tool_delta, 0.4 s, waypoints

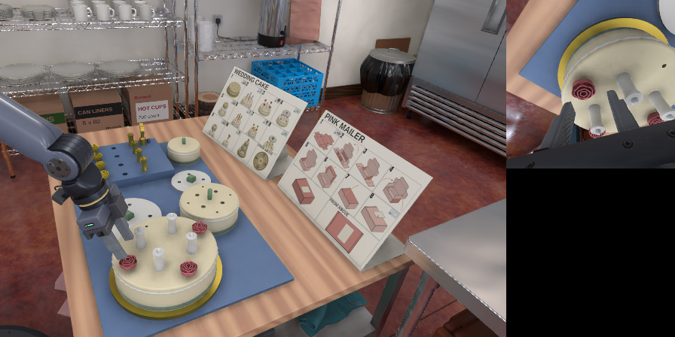R -225 582 584, 35 94 1, -2 0 100, 46. Base. Camera 1502, 5 53 84, 100 -9 0

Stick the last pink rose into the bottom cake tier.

R536578466495500485500 B500500500
